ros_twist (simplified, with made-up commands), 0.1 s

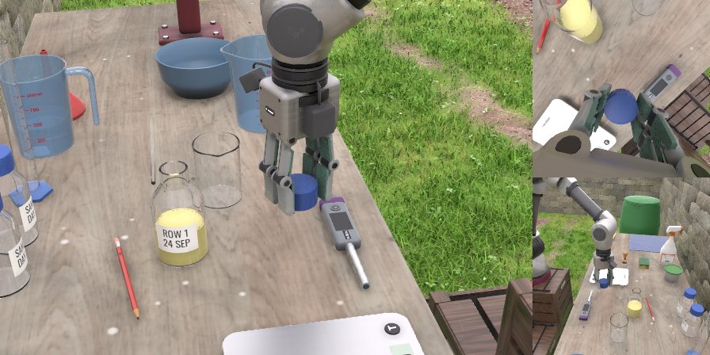R 68 -523 124, -3 -1 -100, -41 91 0, 44. Camera 825 -664 608, -85 11 -52, 15 99 -3

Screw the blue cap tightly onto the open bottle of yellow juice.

twist: {linear: {x: -0.035, y: -0.100, z: 0.201}, angular: {x: -0.11, y: 0.17, z: 0.65}}
gripper: {position: 0.026}
